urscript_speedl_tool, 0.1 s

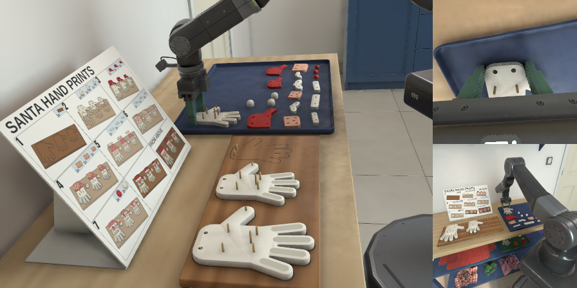R -103 480 1113, 0 100 0, 29 0 96, 61. Base. Camera 497, -5 46 89, 99 10 0

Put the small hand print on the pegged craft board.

speedl(in_tool([-0.039, -0.043, -0.051, 0.00, 0.00, 0.00]), a=5)
rq_move(125)
set_base([0.000, 0.000, 0.00])
